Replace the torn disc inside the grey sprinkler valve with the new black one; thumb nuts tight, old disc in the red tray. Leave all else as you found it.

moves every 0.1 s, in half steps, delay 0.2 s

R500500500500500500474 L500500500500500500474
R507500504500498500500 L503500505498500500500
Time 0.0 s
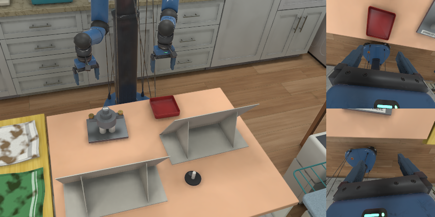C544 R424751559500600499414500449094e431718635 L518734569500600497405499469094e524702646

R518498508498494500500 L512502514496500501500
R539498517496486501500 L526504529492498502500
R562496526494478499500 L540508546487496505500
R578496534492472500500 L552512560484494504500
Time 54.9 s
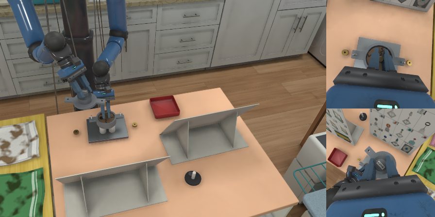C544 R440707484547582469445500416031e374708554 L454763510514582445403500476014e458717621

L520460508502488501500
L538478513500480500500
L553494519502472501500
L560500522502468501500
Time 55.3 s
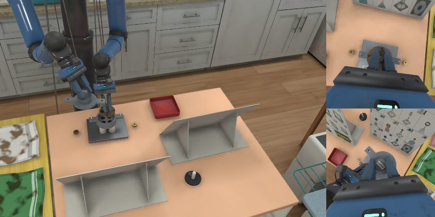C544 R439707484547582469445500416031e374708554 L457753511517583447405500469014e457718621

L564500523502466501500
L563500525502464501500
L563500525502464501500
L561504526501464498500
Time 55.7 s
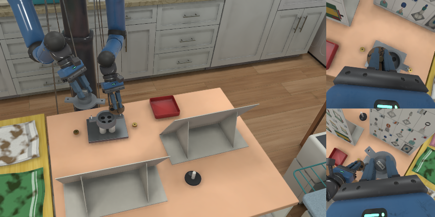C544 R440707484547582469445500416031e374708554 L471753516528584454416499447014e455717622

L559506530501464498500
L558508534502464501500
L555510535502464501500
L553514536501464498500
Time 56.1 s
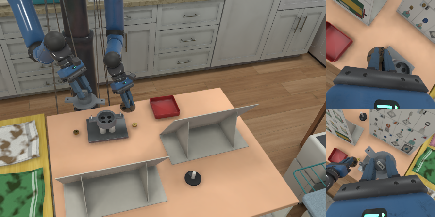C544 R439707484547582469445500416031e374708554 L484754522540584464434500425014e452717622

L551516540501464498500
L548518543500464500500
L546520542500464500500
L545520544501464498500
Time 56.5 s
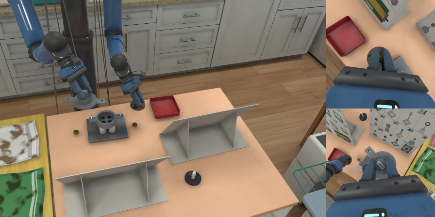C544 R440707484547582469445500416031e374708554 L497758531549585478460500408014e450717621

L545520544501464498500
L545520544501466498500
L546520542501466498500
L544520541501464498500
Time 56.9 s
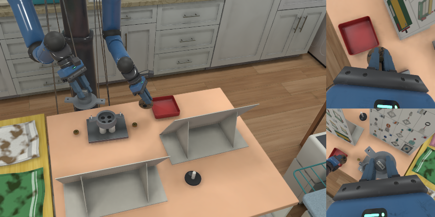C544 R440707484547582469445500416031e374708554 L508763541554584493486500401014e447717620

L543520543501464498500
L544520546501464498500
L543520545499464497500
L540518541499468497500
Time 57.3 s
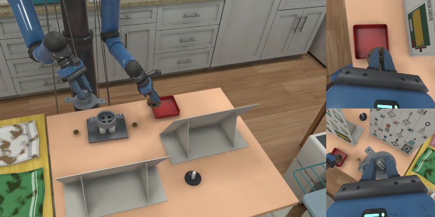C544 R440707484547582469445500416031e374708554 L518768551554584508514500401014e447718615

L535516536501472498500
L526510526501480498500
L515506517501488498500
L506502507501494498500
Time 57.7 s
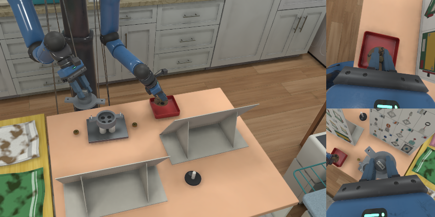C544 R440707484547582469445500416031e374708554 L525772558553583519534500406014e447719611

hold
hold
hold
hold
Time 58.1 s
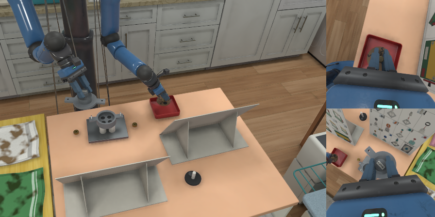C544 R439707484547582469445500416031e374708554 L527772559553582521538500407014e448719610

L499512502
L499526502
L500540500
L500548500
L498540499
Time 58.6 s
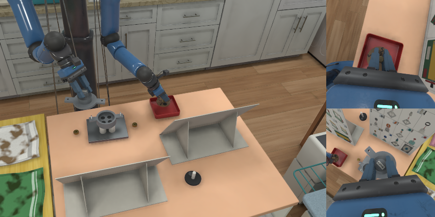C544 R440707484547582469445500416031e374708554 L527778559553582521538500407014e448719610

L498526499499500502528
L500512500
L499504502
hold
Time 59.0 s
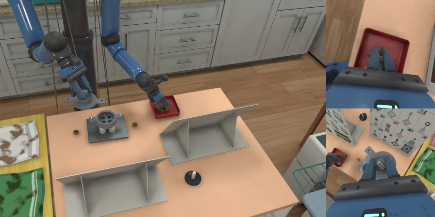C544 R440707484547582469445500416031e374708554 L527784559552583521538500407014e449719609

hold
hold
hold
hold
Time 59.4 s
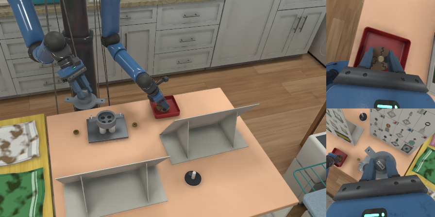C544 R440707484547582469445500416031e374708554 L527784559552583521537500407042e448719609

L496486499
L493470497
L486446492
L483426483501502498500
L498420462500508496500
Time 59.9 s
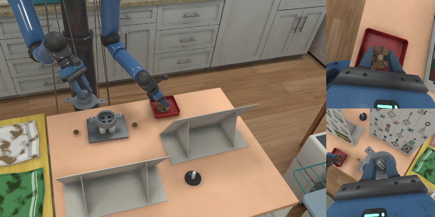C544 R440707484547582469445500416031e374708554 L525778558552583521537500407042e448719611

L513422441498512495500
L523424425497512492500
L527426420495514491500
L530426419495514491500
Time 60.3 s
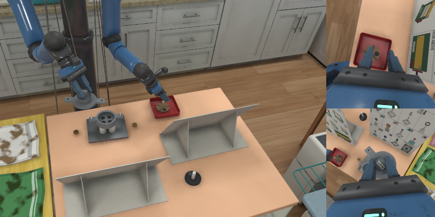C544 R439707485547582469445500416031e374708554 L526760546557581516530497405042e452720606

L529426421495512491500
L527424420495510491500
L525426420495510491500
L527426420495510491500
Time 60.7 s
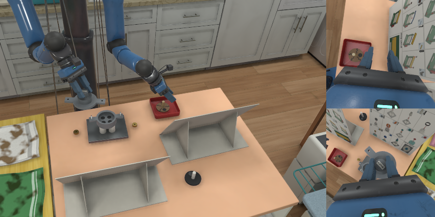C544 R440707484547582469445500416031e374708554 L533744528563577507521492403042e459719592

L527426420495508491500
L528428419495508491500
L529432417495510491500
L530440413497512492500
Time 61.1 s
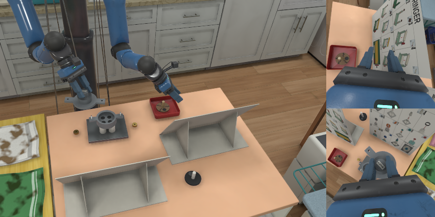C544 R440707484547582469445500417031e374708554 L539727510568573500513487402042e467716576

L532446407498514493500
L534456404500516494500
L535468402503520493500
L536480398506522491500
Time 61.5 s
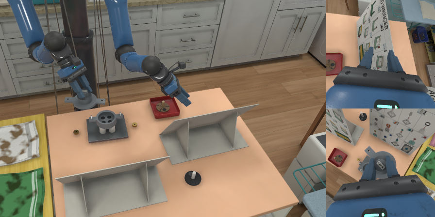C544 R439707484547582469445500417031e374708554 L546715489572569492502486401042e474708560

L537488396507522492500
L537492396509522493500
L536494398510522491500
L534496404508520490500
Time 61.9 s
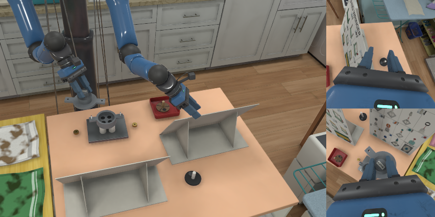C544 R440707484547582469445500417031e374708554 L556712463574565484484494402042e480696545

L530498413507518492500
L522498438504512495500
L512498464501508498500
L506500485
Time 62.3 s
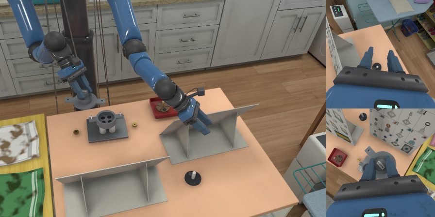C544 R440707484547582469445500417031e374708554 L561711447575563479474500404042e485681533

L501500496500502500500
L499500502
hold
hold
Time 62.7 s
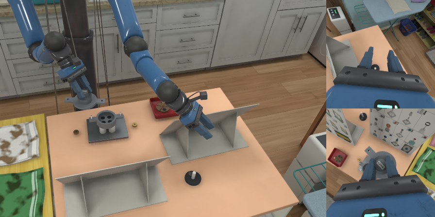C544 R440707484547582469445500416031e374708554 L562711445575563478472500404042e486679531

R500504500 L499506502
R500512500e500514500 L499514502e499516502
R499522502e503526499 L499522502e500528500
R499530502e503534499 L500530500e500536500
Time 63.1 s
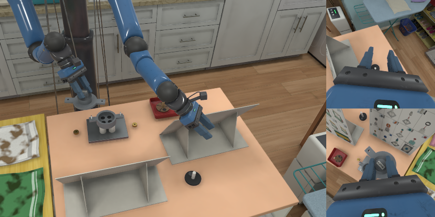C544 R440710484547582469445500416031e374709554 L562714445575563478472500404042e486680532

R500536500e500538500 L500538500e500538500
R500546500e499542504 L500548500e500540500
R500550500e496544505 L500552500e500542500
R499544502e499542502 L500544500e500542500
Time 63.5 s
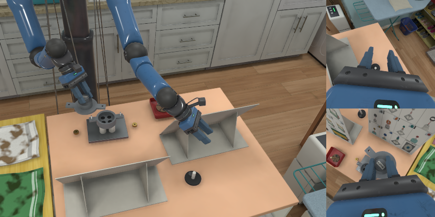C544 R440718484547582469445500416031e374717554 L562722445575563478472500404042e486689532

R497542501e499542502 L499540502e500542500
R497538501e500540500 L499536502e500542500
R499536502e503540499 L499538502e500542500
R499538502e502540501 L500540500e500542500
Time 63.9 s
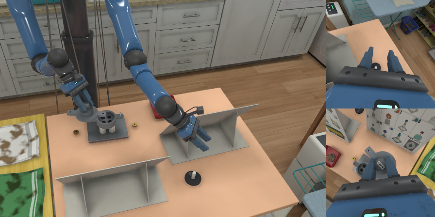C544 R439728484547582469445500416031e374727555 L562732445575563478472500404042e486698532

R499540502e500542500 L500542500e500542500
R500542500e500542500 L500542500e500542500
R500542500e500542500 L499542502e500542500
R499538502e500540500 L499538502e500542500
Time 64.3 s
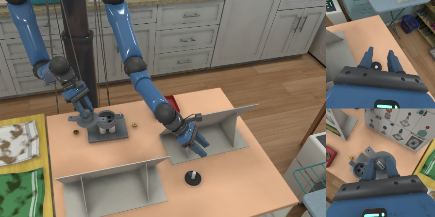C544 R440738484547582469445500416031e374736555 L562743445575563478472500404042e486707532

R499538502e500540500 L499538502e500540500
R499536502e503538499 L500536500e500540500
R499540502e500540500 L500540500e500540500
R500540500e500540500 L500540500e500540500
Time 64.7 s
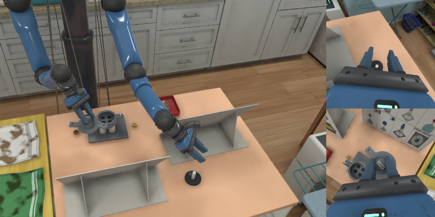C544 R439746484547582469445500416031e374745555 L562750445575563478472500404042e486717532

R500538500e501540498 L499538502e500540500
R500536500e501540498 L499538502e500542500
R499536502e501540498 L500538500e500542500
R499540502e500542500 L500540500e500542500
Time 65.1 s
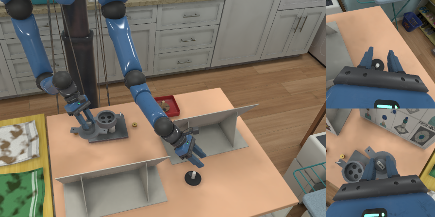C544 R440756484547582469445500416031e374754555 L562761445575563478472500404042e486726532

R500540500e500542500 L500540500e500542500
R500536500e503540499 L499538502e500542500
R499528502e504536495 L500528500e500540500
R499518502e503528497 L500520500e500530500
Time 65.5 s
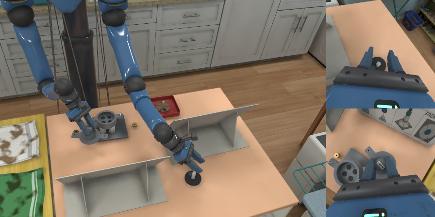C544 R440764484547582469445500416031e374764554 L562768445575563478472500404042e486735532

R500508500e503514499 L499508502e500516500
hold
hold
hold
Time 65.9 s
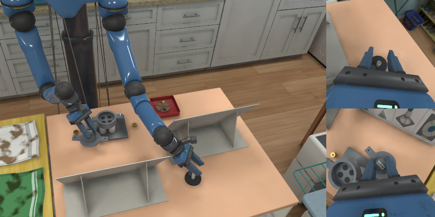C544 R440767484547582469445500416031e375768554 L562771445575563478472500404042e486739532

L500502500
hold
L500504500
L498512499501504498500
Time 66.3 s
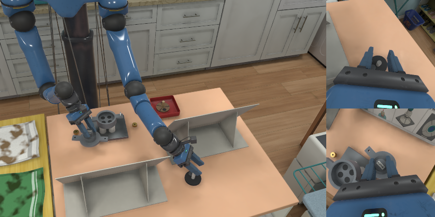C544 R440767484547582469445500416031e374767554 L562771445575563478472500404042e486739531

L499522497501506498500
L499532497500508500500
L499536497498508499500
L499538497498508499500
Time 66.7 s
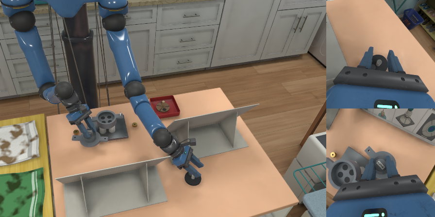C544 R440767484547582469445500416031e374767554 L562776445574562475468500405042e485741533

L501532498500508500500
L500526500500508500500
L498516499
L500506500
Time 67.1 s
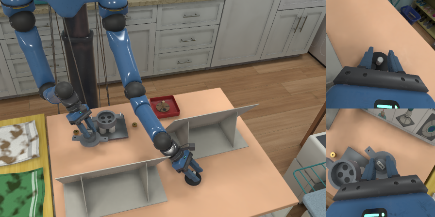C544 R440767484547582469445500416031e374767554 L562784444573562470462500408042e485743534

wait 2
L500498500500500500460
L500498500500500500460
L500500500500500500460
L499500502500500500462
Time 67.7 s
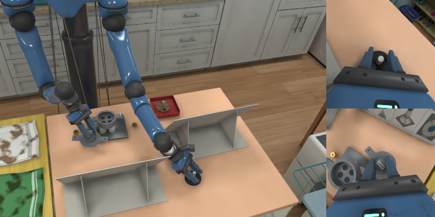C544 R440767484547582469445500416031e374767554 L562784444573562470462500408042e486743534

hold
hold
hold
hold
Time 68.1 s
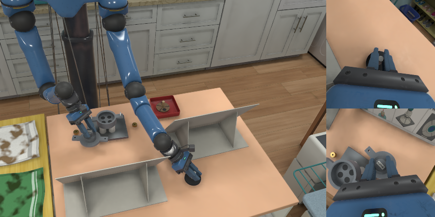C544 R440767484547582469445500416031e374767554 L562784444573562470462500408016e486743534

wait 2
R499496502 L500496500
R499490502e500490500 L500488500e500490500
R499478502e500480500 L500478500e500478500
R499468502e500470500 L497470501e500468500
R499460502e500462500 L497460501e500464500
R499454502e503458499 L499452502e500462500
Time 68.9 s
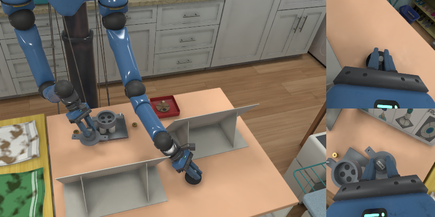C544 R440763484547582469445500416031e375763554 L562780444573562470462500408015e486739534

R498450499e504456495 L499448502e500462500
R498454499e503458497 L499456502e500460500
R499456502e501458498 L500458500e500460500
R499460502e499462502 L500460500e500460500
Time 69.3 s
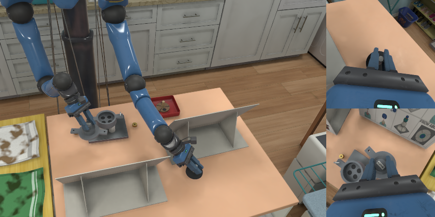C544 R439752484547582469445500416031e375754553 L562770444573562470462500408015e485730534

R499460502e500460500 L500460500e500460500
R499460502e500460500 L499458502e500460500
R500460500e500460500 L499458502e500460500
R500458500e500460500 L499460502e500460500
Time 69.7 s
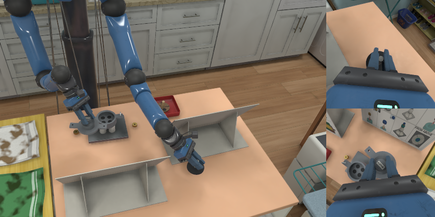C544 R439743484547582469445500416031e375745553 L562761444573562470462500408015e485721534

R499460502e500460500 L500460500e500460500
R499458502e500460500 L500458500e500460500
R499458502e500460500 L499458502e500460500
R500456500e500458500 L499458502e500460500
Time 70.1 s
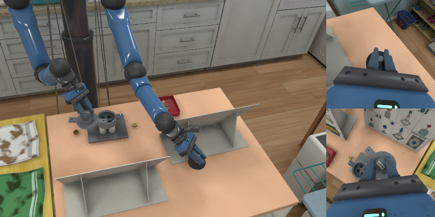C544 R440733484547582469445500416031e375736553 L562751444573562470462500408015e486712534

R500458500e500460500 L499458502e500460500
R499460502e500460500 L500460500e500460500
R499462502e499462502 L500462500e500460500
R499462502e499460502 L500460500e500460500
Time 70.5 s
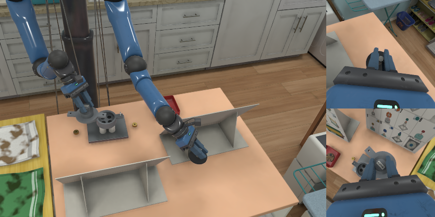C544 R440724484547582469445500416031e375727553 L562742444573562470462500408015e485703534

R500460500e500460500 L499458502e500460500
R500458500e500460500 L499458502e500460500
R497458501e500460500 L499462502e500460500
R497466501e499462504 L500466500e500460500
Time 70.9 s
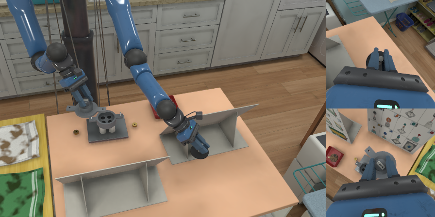C544 R440716484547582469445500416031e375718553 L562733444573562470462500408015e485694534

R499476502e498470506 L500476500e500466500
R499486502e499484504 L499486502e500480500
hold
L500498500
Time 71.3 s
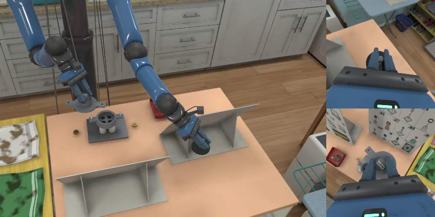C544 R439712485547582469445500416031e374712554 L562729444573562470462500408015e486687534

hold
hold
hold
L487498506500502500500
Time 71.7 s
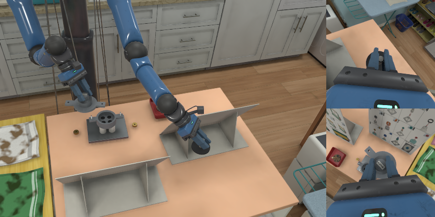C544 R439712484547582469445500416031e374712554 L562729444573562470462500408015e486687534

L470498510500506500500
L443502518500510500500
L421502525500514500500
L408504532500516500500
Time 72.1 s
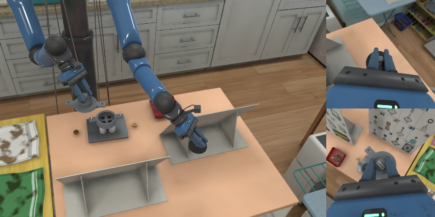C544 R440712484547582469445500416031e374712554 L555729446571562467458500409015e481695539

L401506538500518500500
L401510543502518501500
L403514545502518501500
L405516551499520502500
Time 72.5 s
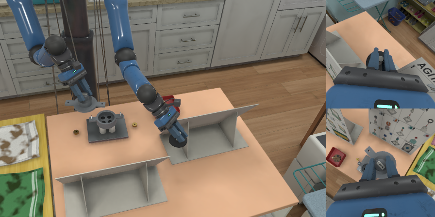C544 R439712484547582469445500416031e374712554 L534731454566562458446500416015e470709554

L410520555500518500500
L413522558500518500500
L411522562500520500500
L413522562500520500500
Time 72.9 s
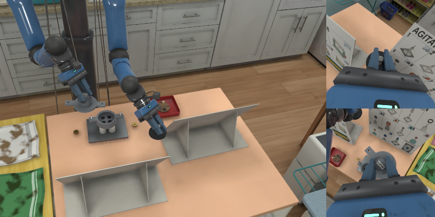C544 R439712484547582469445500416031e374712554 L513735466559563449434500425015e462719572

L416524561500520500500
L414526561500522500500
L413524562500522500500
L413524562500522500500
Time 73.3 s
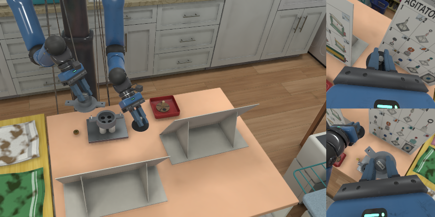C544 R439711484547582469445500416031e374712554 L494740480550562440423500436015e456724592

L414524561500524500500
L413524562500528500500
L411524562499530502500
L411524562499530502500
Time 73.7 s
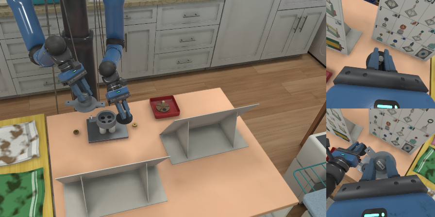C544 R439711484547582469445500416031e374712554 L472746496536562431411500454015e455723613

L415526557500530500500
L433534544500524500500
L455542532500518500500
L476542516500510500500
